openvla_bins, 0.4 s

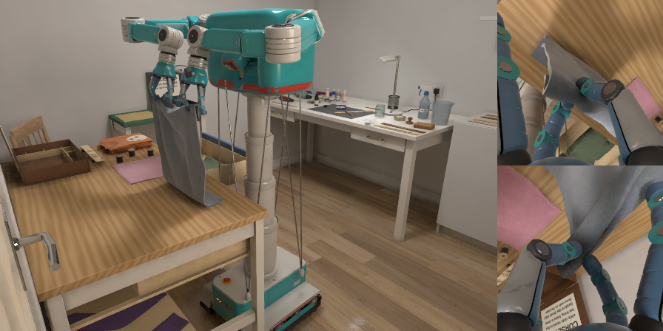R -319 -244 1340, -21 96 18, -75 -4 -65, 7, tips 0 -7 121, 75 0 122, 0 13 121, -76 0 122. L -187 -182 1173, -21 96 20, -76 -4 -64, 2, tips 0 4 123, 83 0 119, 0 -11 122, -75 0 122. Base. Camera 1383, -2 -94 -35

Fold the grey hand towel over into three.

100 169 121 123 126 135 0 128 128 128 128 128 128 128 128 128 128 128 128 99 169 122 123 125 136 0 128 128 128 128 128 128 128 128 128 128 128 128 128 128 128
